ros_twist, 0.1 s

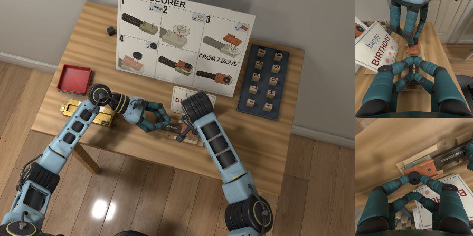R 567 -23 861, 13 -5 -99, 35 94 0, 20, tips 18 -17 130, 19 19 131, -19 5 126, -19 -5 126. L 541 91 855, 9 -88 -47, -100 -10 -1, 0, tips 19 5 131, 19 -8 131, -19 -6 130, -19 7 130. Base. Camera 177 -91 1964, 33 12 -94, 35 -94 0

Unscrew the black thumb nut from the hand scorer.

right_twist: {linear: {x: 0.003, y: 0.025, z: 0.008}, angular: {x: 0.00, y: 0.00, z: 1.36}}
right_gripper: {position: 0.005}
right_thumb: {thumb_x: 0.000, thumb_y: 0.000, thumb_z: 0.000}
right_index: {index_x: 0.000, index_y: -0.011, index_z: -0.010}
right_middle: {middle_x: 0.000, middle_y: 0.000, middle_z: 0.000}
right_ring: {ring_x: 0.000, ring_y: 0.000, ring_z: 0.000}
left_twist: {linear: {x: 0.000, y: 0.000, z: 0.000}, angular: {x: 0.00, y: 0.00, z: 0.00}}
left_gripper: {position: 0.000}
left_thumb: {thumb_x: 0.000, thumb_y: 0.000, thumb_z: 0.000}
left_index: {index_x: 0.000, index_y: 0.000, index_z: 0.000}
left_middle: {middle_x: 0.000, middle_y: 0.000, middle_z: 0.000}
left_ring: {ring_x: 0.000, ring_y: 0.000, ring_z: 0.000}
cmd_vel: {linear: {x: 0.000, y: 0.000}, angular: {z: 0.00}}
